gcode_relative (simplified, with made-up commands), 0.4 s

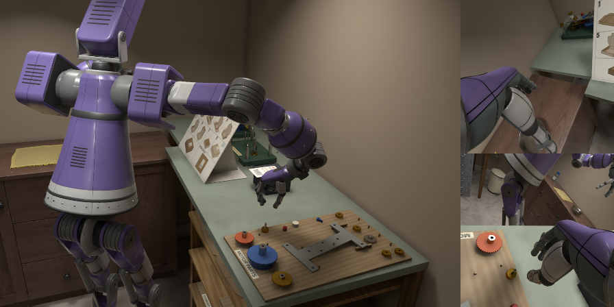R 46 -547 110, 0 5 -100, 18 98 5, 27, tips 14 26 125, 24 68 125, 6 68 125, -10 40 66. L 496 175 245, 0 0 -100, -100 0 0, 96, tips 15 12 123, 21 -106 124, 4 -106 125, -13 -107 122. Base. Camera -1006 -667 725, 89 22 -39, 25 -97 4

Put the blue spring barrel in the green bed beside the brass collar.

T1 G91 G1 X-100.2 Y-8.3 Z-5.4 A-0.2 B0.0 C-5.5 S26.6
